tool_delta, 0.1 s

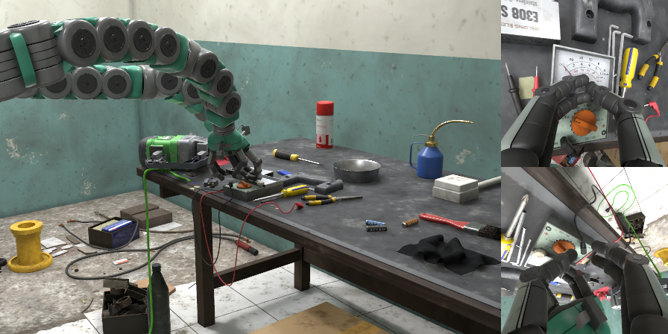R -68 453 1684, 4 92 39, -99 0 11, 19, tips 0 -19 146, 12 17 147, -12 17 147. L 7 481 1755, 52 85 8, 66 -34 -67, 0, tips 0 10 145, 12 -2 146, -12 3 140. Camera 530, 0 25 97, 100 1 0

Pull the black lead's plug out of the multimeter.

R499500510500500500500t500500500i500500500m500501500 L496499506500500500501t500498499i500501500m500490506
